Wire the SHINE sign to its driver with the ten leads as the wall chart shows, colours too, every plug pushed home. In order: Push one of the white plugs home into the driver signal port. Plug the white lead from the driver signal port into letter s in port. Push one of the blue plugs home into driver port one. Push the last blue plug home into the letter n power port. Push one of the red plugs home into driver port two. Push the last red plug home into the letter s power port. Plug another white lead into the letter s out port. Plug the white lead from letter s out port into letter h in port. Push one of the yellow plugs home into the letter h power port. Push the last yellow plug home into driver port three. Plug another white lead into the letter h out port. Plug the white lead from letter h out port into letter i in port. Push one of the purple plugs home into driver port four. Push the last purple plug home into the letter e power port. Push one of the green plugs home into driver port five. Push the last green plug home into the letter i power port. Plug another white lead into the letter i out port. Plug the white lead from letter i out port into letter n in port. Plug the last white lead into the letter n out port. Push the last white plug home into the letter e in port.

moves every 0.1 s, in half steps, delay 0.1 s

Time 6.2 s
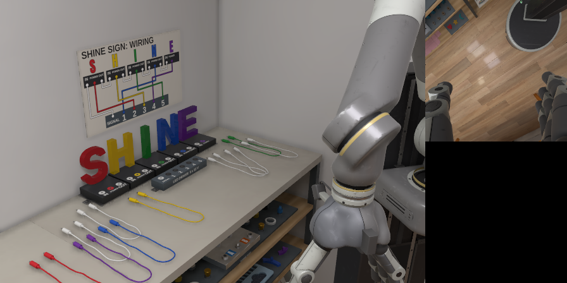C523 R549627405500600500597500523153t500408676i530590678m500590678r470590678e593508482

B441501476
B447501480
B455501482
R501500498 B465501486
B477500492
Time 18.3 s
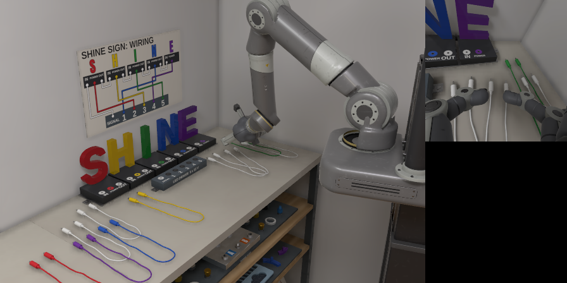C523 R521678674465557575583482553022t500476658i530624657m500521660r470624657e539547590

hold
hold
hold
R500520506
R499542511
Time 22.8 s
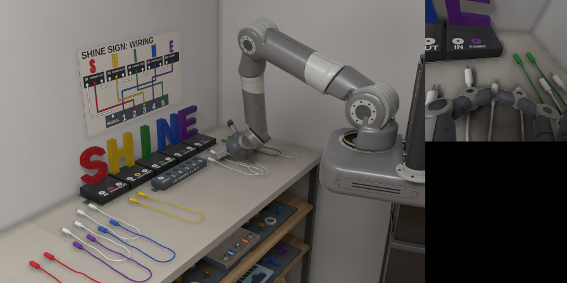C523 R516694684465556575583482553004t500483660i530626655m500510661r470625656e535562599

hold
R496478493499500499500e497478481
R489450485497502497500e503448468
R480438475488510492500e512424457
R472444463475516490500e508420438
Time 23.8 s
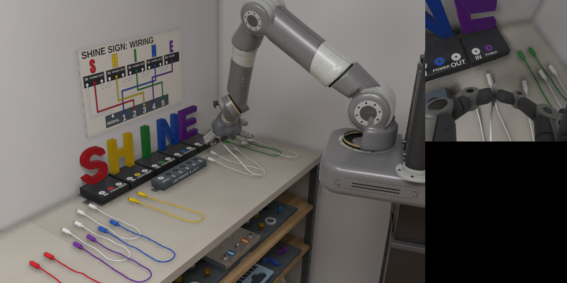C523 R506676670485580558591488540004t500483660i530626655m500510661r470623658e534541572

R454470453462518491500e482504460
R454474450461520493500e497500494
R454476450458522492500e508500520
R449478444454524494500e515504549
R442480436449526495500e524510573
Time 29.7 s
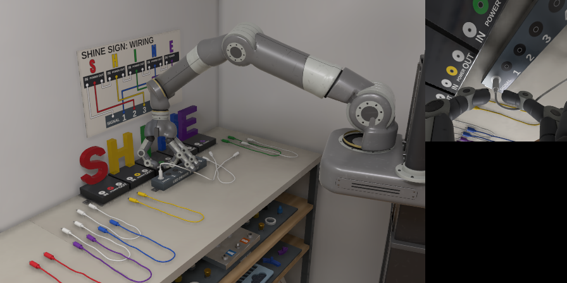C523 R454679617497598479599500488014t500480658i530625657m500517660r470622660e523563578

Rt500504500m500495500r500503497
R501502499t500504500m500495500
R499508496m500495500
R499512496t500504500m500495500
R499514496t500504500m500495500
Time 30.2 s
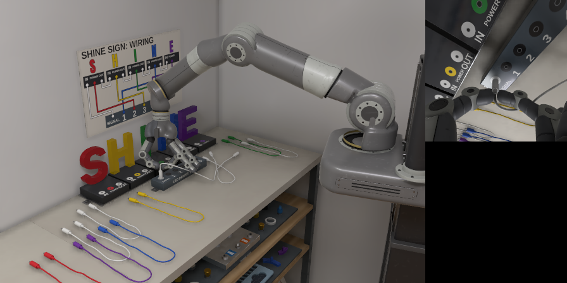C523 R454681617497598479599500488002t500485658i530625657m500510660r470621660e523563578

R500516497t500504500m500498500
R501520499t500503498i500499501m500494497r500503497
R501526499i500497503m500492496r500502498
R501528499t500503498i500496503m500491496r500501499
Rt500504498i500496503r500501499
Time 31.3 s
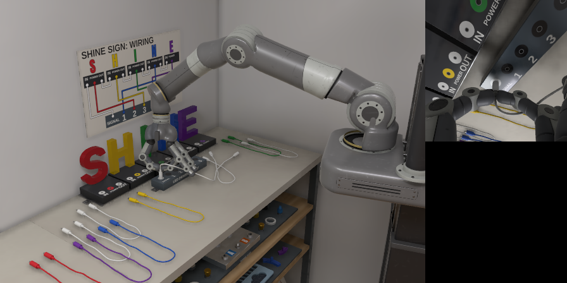C523 R454683617497598480599501488002t500486657i530614666m500510659r470615665e523564578

hold
Rt500508497r500504496
R500512497t500504498i500502499m500492496r500505496
R500510497t500496500i500508494m500503499r500503497
R500506497t500491502i500510492m500510501r500505496
R500504497t500490502i500508493m500512502r500505496
R501500499t500490502m500512502r500506495
R501492501t500496501m500505501r500505496
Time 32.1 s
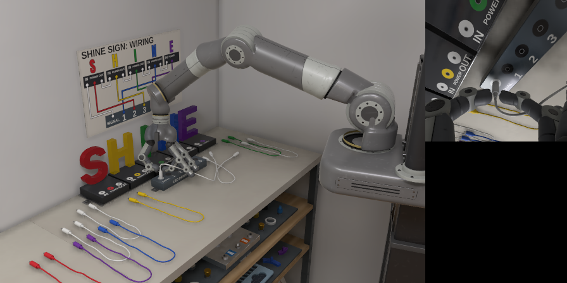C523 R454683616497598479599500488018t500478658i530623658m500519660r470618663e522565578

R503468506t500499500i500501499m500501500r500505496
R509442513501500499500
R524416527509502498500r500504496
R538402539517506495500r500504496
R554408551530512489500
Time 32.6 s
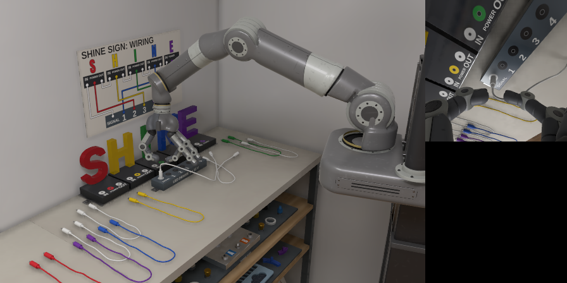C523 R458669621498599484599500486023t500476658i530624657m500522660r470621660e527552574

R571426560539516483500r500503497e517438441
R580448567546518479500e509456435
R587466572551520475500
R591486574551520473500r500503497
R590502575551518470500
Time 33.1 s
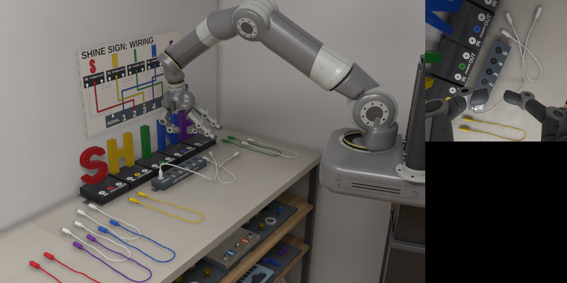C523 R479653640515596522595493469023t500476658i530624657m500522660r470620661e528543557

R591518576550516468500r500503497
R590530575548516467500r500503497
R586546570545514467500r500503497
R576560566540512469500r500506494
R569578561532510473500e459630502
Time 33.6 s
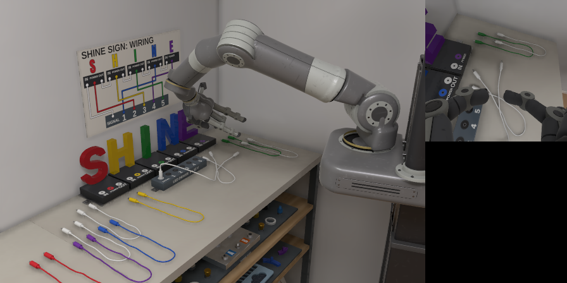C523 R504660660545571554585485450023t500476658i530624657m500522660r470618663e515567547

R561590555524506478500e469628520
R544582539515504487500e481610512
R523564522506500495500e490586495
R510536508e496546493
R504512502e499514499
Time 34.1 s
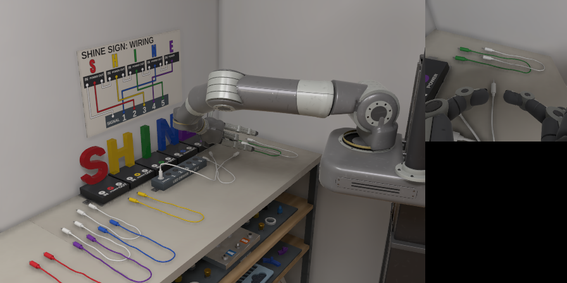C523 R516679671556556561580481444023t500476658i530624657m500522660r470619662e510592549

Re500500500
hold
R501502501
R516520515e498530504
R531542528
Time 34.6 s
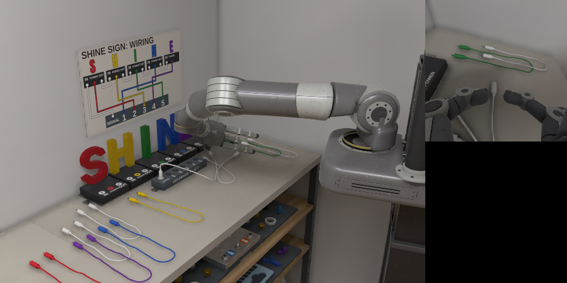C523 R517680672555556561581482444023t500476658i530624657m500522660r470619662e510595549

R531552531
R524550524e503576503
R514540512e503578489
R506530503e505554490
R503520503e504528496
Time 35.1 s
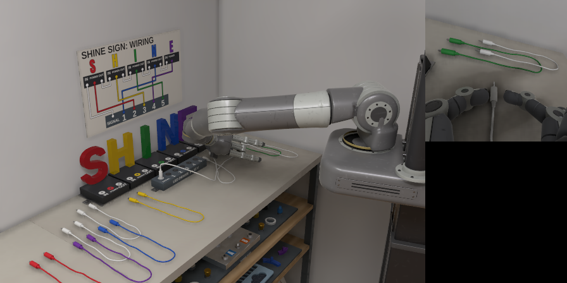C523 R523692678556556561581481444023t500476658i530624657m500522660r470619662e511611551

R503516503e503514503
Re501506501
hold
Rt500499501
R501506499t500498501
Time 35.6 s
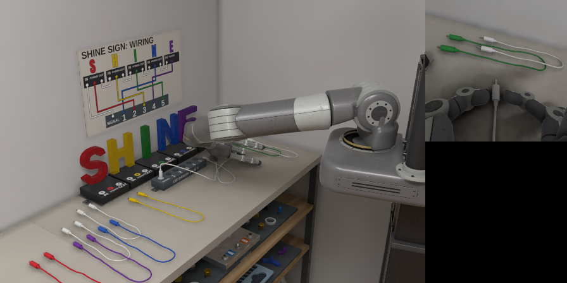C523 R523694678555556562581483444022t500477657i530624657m500522660r470619662e511613551

R501506499499502499500t500502501m500497500
Rt500504500m500495500
R500506500499500499500t500505500m500495500
Rm500495500
R504504499t500504500m500495500
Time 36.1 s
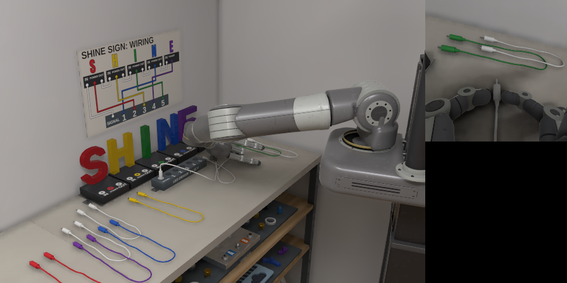C523 R523695678555557562581483444014t500480658i530624657m500517660r470619662e511613551

Rm500495500
R504504499t500498500m500495500
Rt500498500m500495500
Rm500495500
Rt500501500m500499500
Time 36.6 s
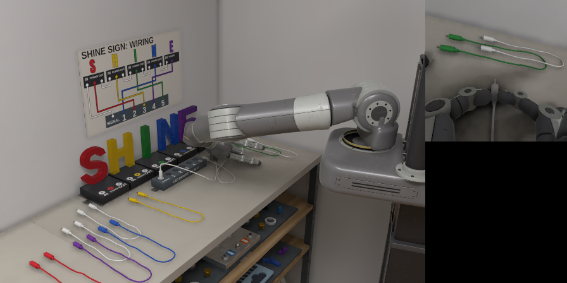C523 R523695678555557561581483444007t500480658i530624657m500510660r470619662e511613551

Rt500507497i500498502m500492494r500504496
Rt500516491i500494505m500479484r500501499
Rt500523485i500493506m500468473r500498502
Rt500524484i500492506m500466471r500495504
Rt500526483i500492506m500465470r500494504
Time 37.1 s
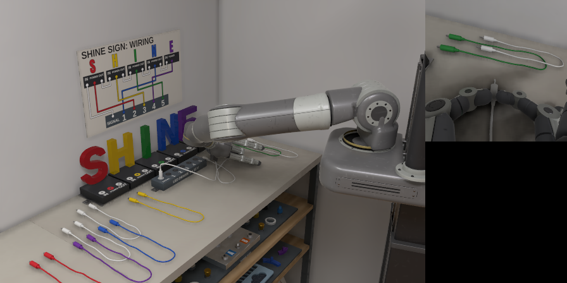C523 R523695678555557561581483444005t500481658i530618662m500510660r470617664e511613551

Ri500492506m500464470r500493505
Ri500492505r500493505
Ri500492505r500492505
Rt500525481i500492505r500492505
Ri500507495r500506495
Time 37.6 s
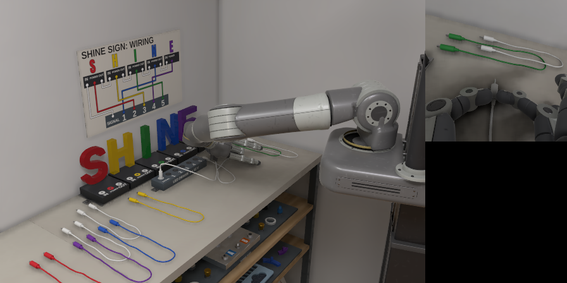C523 R523694678556557561581481444005t500482659i530606670m500510661r470612667e511613551

Ri500519486r500515488
Rr500518484
Ri500513490r500512489
Rr500503497
Rr500501500
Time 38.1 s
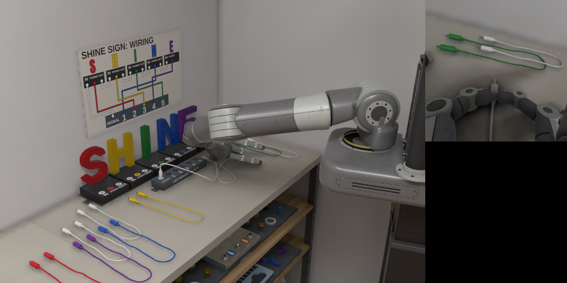C523 R523694678555557561581482444005t500482659i530626656m500510661r470626656e511613551

hold
Rr500499500
hold
hold
R497476497
R492444491
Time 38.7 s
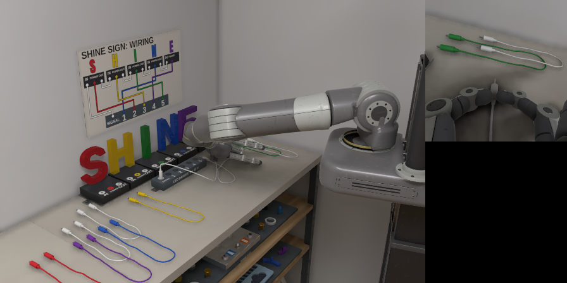C523 R523694678555557561581482444005t500482659i530626656m500510661r470624656e511611550

R475414479493506507500
R458402463485512513500
R440406452479516519500
R432418443475518523500
R424430437473520527500
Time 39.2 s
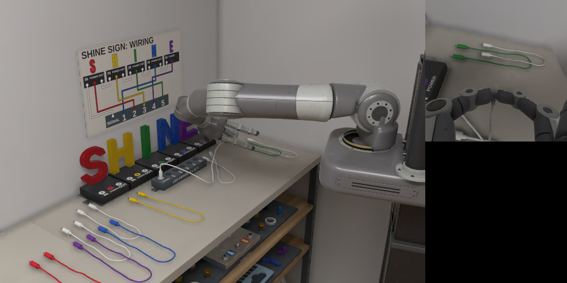C523 R512671669553569549578484439005t500482659i530626656m500510661r470625656e511586549

R418440434473520530500
R414448432473520533500
R414454430472522534500
R413462428472520534500
R411466427474520534500
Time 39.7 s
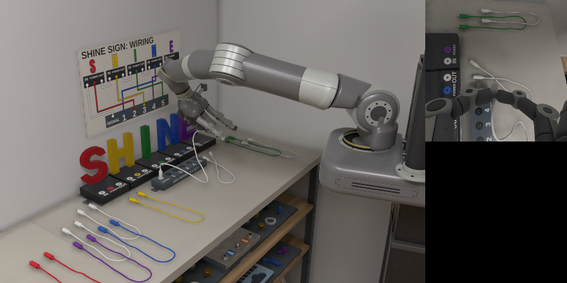C523 R490657649535591521569490428005t500482659i530626656m500510661r470625656e515567554

R410474425476520536500
R407478425477518537500
R407484425477518537500
R407490425477516537500
R407496425478516539500
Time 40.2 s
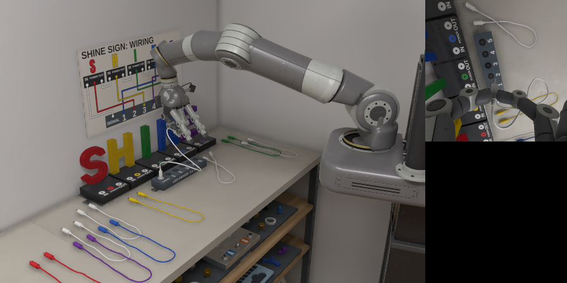C523 R464651628505600497558494419005t500482659i530626656m500510661r470625656e519558554

R407500422481516539500
R407506425484516539500
R406514423484514539500
R406522426484514539500
R407530431487514536500
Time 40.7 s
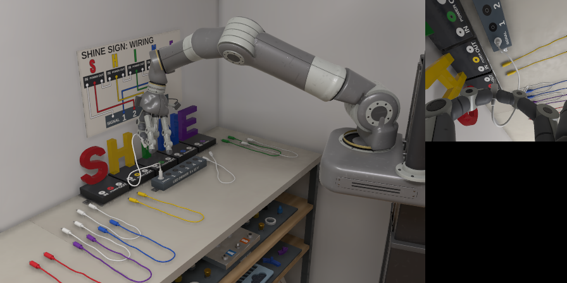C523 R438653607469593482547499412005t500482659i530626656m500510661r470625656e519555548

R408542435488512535500
R412556439490510531500
R420574451496506520500
R429586464
R451578479
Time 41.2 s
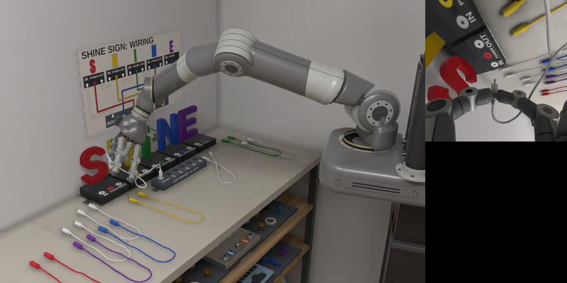C523 R414668591447582479540502408005t500482659i530626656m500510661r470625656e514569546

R475560496
R491530502
hold
hold
hold
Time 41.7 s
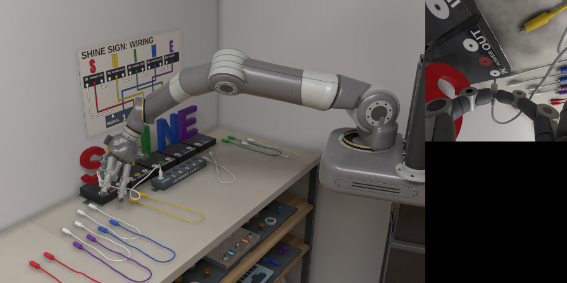C523 R409678590446582479540503408005t500482659i530626656m500510661r470625656e512575548

R501506501
R501512501501502501500
R501514501
R500512500
R500512500
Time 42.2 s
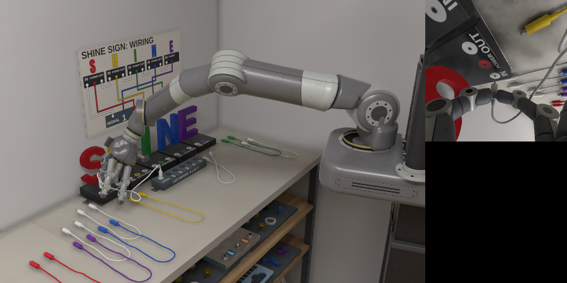C523 R409681590445581480539503408005t500482659i530626656m500510661r470625656e512576548

R500510500
R500508500
R500510500
R501512501
R501514501
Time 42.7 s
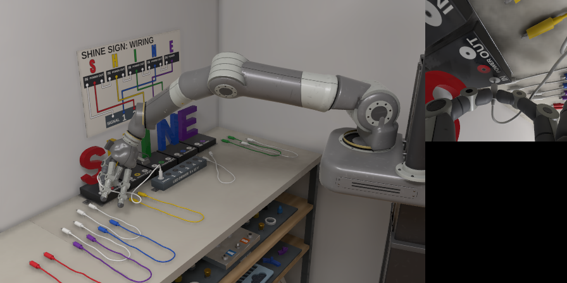C523 R409683590445581480539504408005t500482659i530626656m500510661r470625656e512578548

R500516500
R501516501
R501520501
R500522500
hold
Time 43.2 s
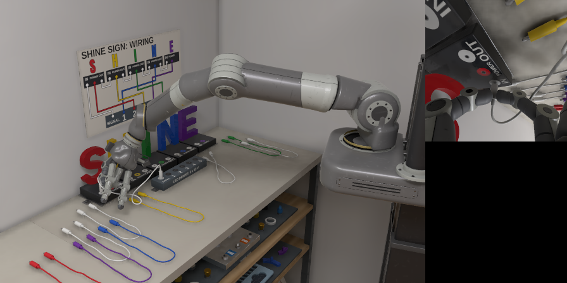C523 R408684590445581480539504408005t500482659i530626656m500510660r470625656e512579549

hold
R503510500
R503508500
hold
hold
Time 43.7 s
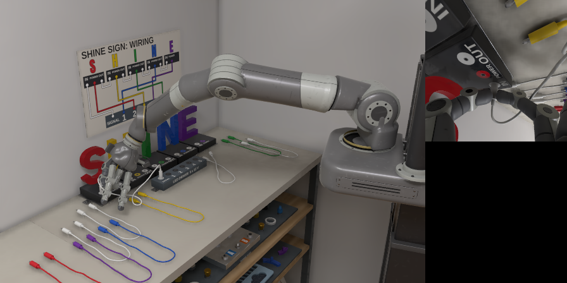C523 R409685590445581480539504408005t500482659i530626656m500510660r470625656e512579549

R500512500
R500516500
R500520500
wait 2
R501516499
hold
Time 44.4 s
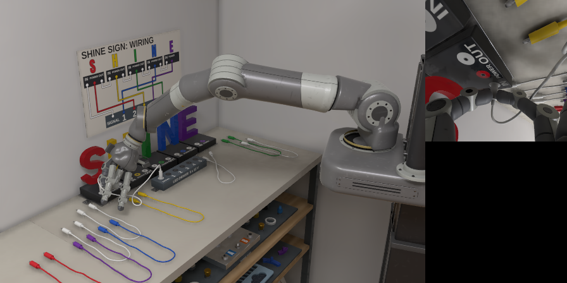C523 R409685590445581480539504408005t500482659i530626656m500510660r470625656e512579549

hold
R500514500t500497499i500499501m500502497r500500501
R500512500t500493500m500515499
R501508501t500492500m500518499
R500496500t500493499m500515501r500499501
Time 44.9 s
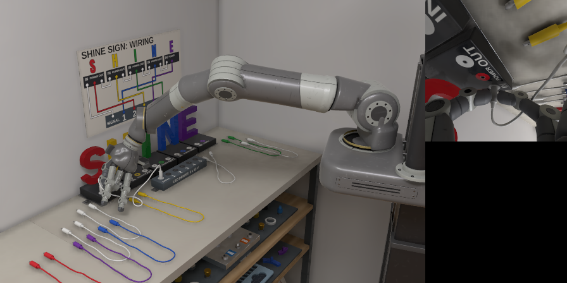C523 R409687590445581480539503408019t500478658i530625656m500520659r470625657e511580549

Rt500498499m500504501
R501494499m500499501
R508474500m500498501e502482487
R518444502501498499500t500501501m500498501
R530414497502488493500
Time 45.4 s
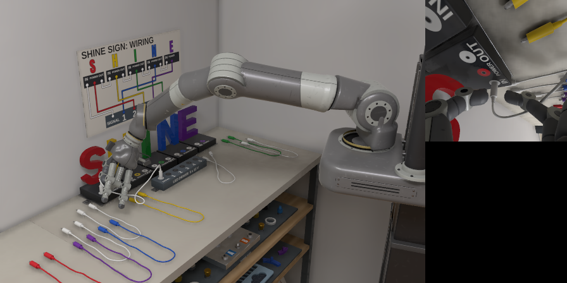C523 R411680590446582480539504408025t500475657i530625657m500523660r470625657e512575547

R536398489505476485500
R533404480511460476500m500499500e506474483
R530418473516446467500e499506493
R527436464523436463500
R529446463530430462500
